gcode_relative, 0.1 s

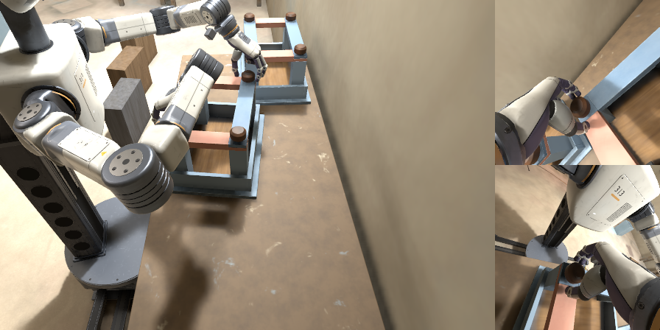R 346 -166 221, 0 0 -100, -85 52 0, 58, tips 15 10 125, 24 83 126, 6 83 125, -10 40 67, -22 39 60. L 611 50 221, 0 0 -100, -87 50 1, 58, tips 15 -10 124, 24 -83 125, 6 -83 125, -10 -40 66, -22 -39 59. Camera 380 -898 821, 16 67 -73, 97 -24 -1

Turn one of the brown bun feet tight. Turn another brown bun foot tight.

T1 G91 G1 X0.7 Y-0.2 Z0.6 A0.0 B0.0 C12.0 S58.0
T2 G91 G1 X0.5 Y-0.2 Z0.0 A0.0 B0.0 C11.7 S58.3
